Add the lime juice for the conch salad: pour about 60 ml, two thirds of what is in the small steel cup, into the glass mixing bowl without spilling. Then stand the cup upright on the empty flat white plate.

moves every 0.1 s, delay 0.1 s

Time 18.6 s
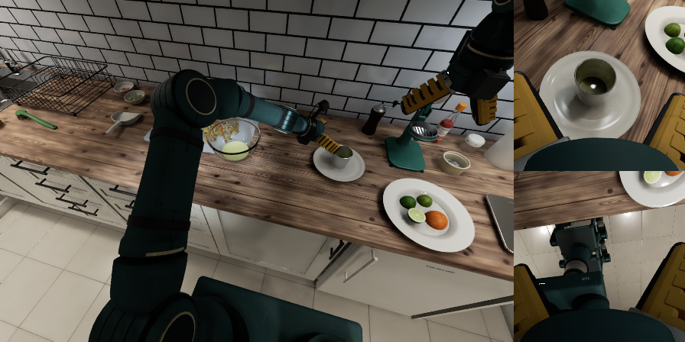C551 R587566337500600500597500474087e575517253 L562626391587548514516500401087e467558335

hold
hold
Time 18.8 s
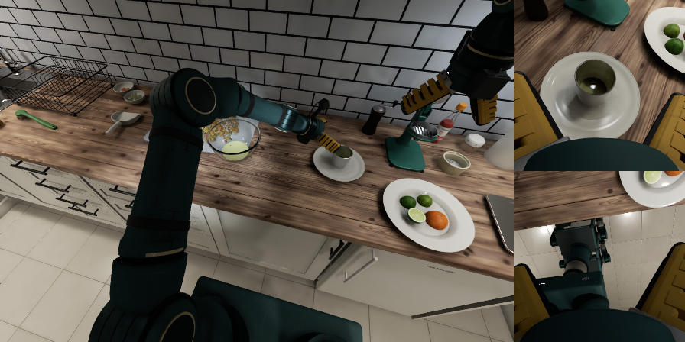C551 R587566337500600500597500474087e575517253 L562626390587548514515500401087e467558335

hold
hold
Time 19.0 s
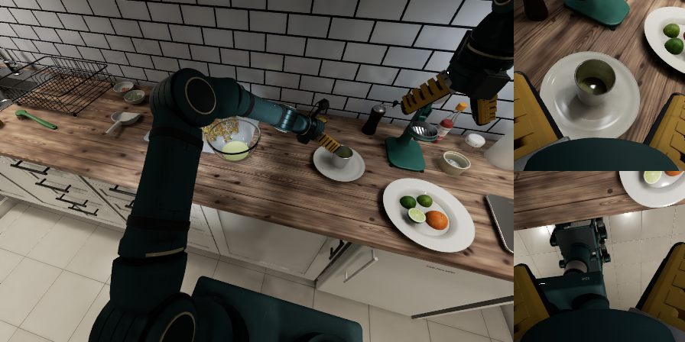C551 R587566337500600500597500474087e575517253 L562626390587548514515500401087e467558336

hold
hold
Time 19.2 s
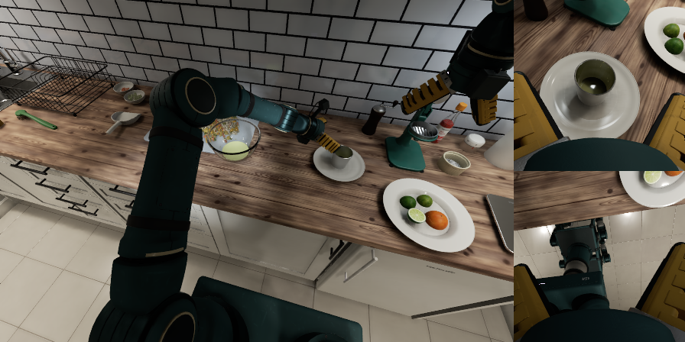C551 R587566337500600500597500474087e575517253 L562626390587548514515500401087e467558335

hold
hold
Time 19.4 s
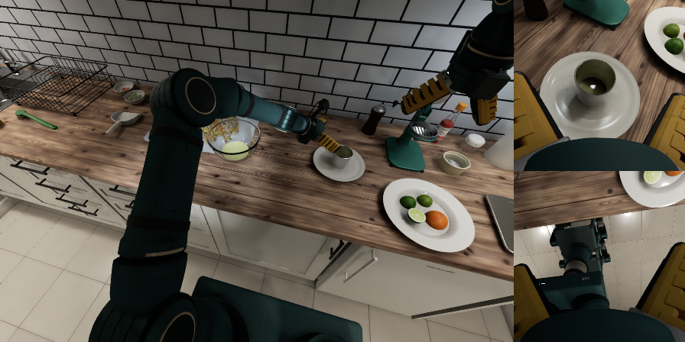C551 R587566337500600500597500474087e575517253 L562626390587548514515500401087e467558336

hold
hold
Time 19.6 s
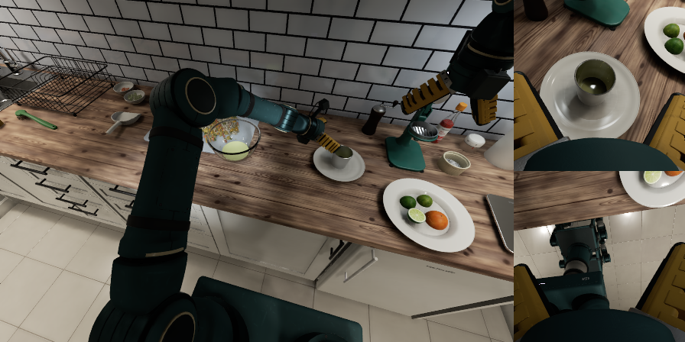C551 R587566337500600500597500474087e575517253 L562626390587548514515500401087e467558336

hold
hold
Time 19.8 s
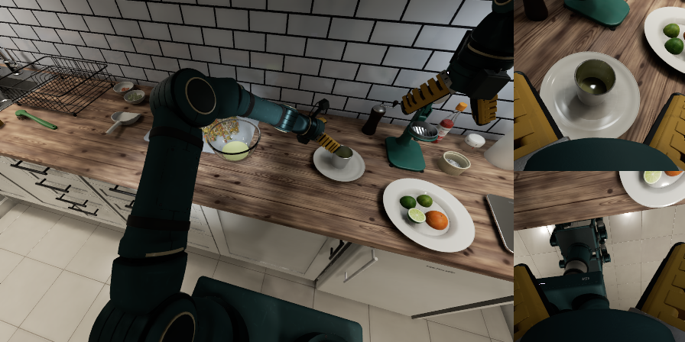C551 R587566337500600500597500474087e575517253 L562626390587548514515500401087e467558336

hold
hold
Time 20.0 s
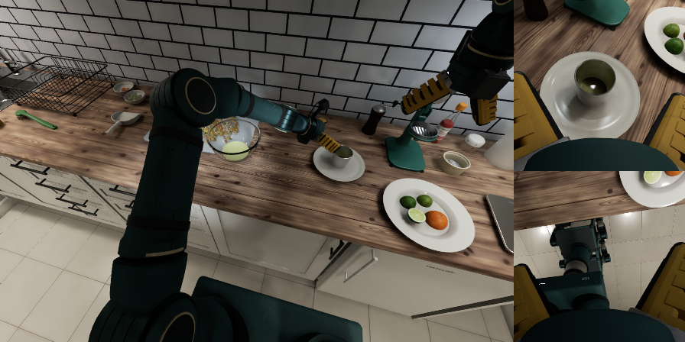C551 R587566337500600500597500474087e575517253 L562626390587548514515500401087e467558336

done
